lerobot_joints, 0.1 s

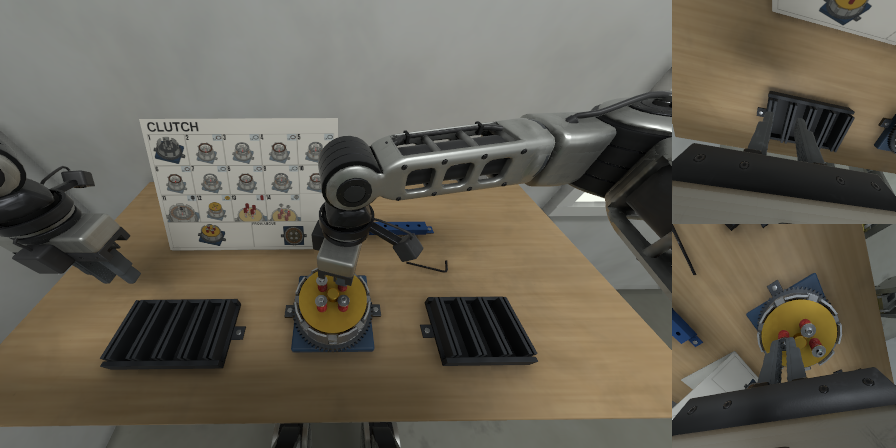R joints 91 19 -94 116 89 -86 -157, 321 -12 964, 0 1 -100, -96 27 0, 8. L joints 22 90 -22 128 90 -91 38, 310 360 982, 0 0 -100, 0 -100 0, 30. Torso joints 437. Base. Head 0 47. Camera 120 0 1310, 68 0 -73, 0 -100 0
{"right_j1.pos": 90.6, "right_j2.pos": 19.1, "right_j3.pos": -94.3, "right_j4.pos": 116.4, "right_j5.pos": 88.7, "right_j6.pos": -85.7, "right_j7.pos": -157.2, "right_grip.pos": 8, "left_j1.pos": 21.7, "left_j2.pos": 89.7, "left_j3.pos": -21.5, "left_j4.pos": 127.6, "left_j5.pos": 89.8, "left_j6.pos": -90.5, "left_j7.pos": 37.6, "left_grip.pos": 27, "t1.pos": 437.3, "forward.pos": 0.0, "left.pos": 0.0, "turn_left.pos": 0.0, "pan.pos": 0.1, "tilt.pos": 47.0}

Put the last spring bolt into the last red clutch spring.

{"right_j1.pos": 89.9, "right_j2.pos": 19.1, "right_j3.pos": -94.2, "right_j4.pos": 116.4, "right_j5.pos": 87.9, "right_j6.pos": -85.9, "right_j7.pos": -139.4, "right_grip.pos": 0, "left_j1.pos": 21.7, "left_j2.pos": 89.6, "left_j3.pos": -21.5, "left_j4.pos": 127.6, "left_j5.pos": 89.8, "left_j6.pos": -90.5, "left_j7.pos": 37.6, "left_grip.pos": 27, "t1.pos": 437.3, "forward.pos": 0.0, "left.pos": 0.0, "turn_left.pos": 0.0, "pan.pos": 0.1, "tilt.pos": 47.0}
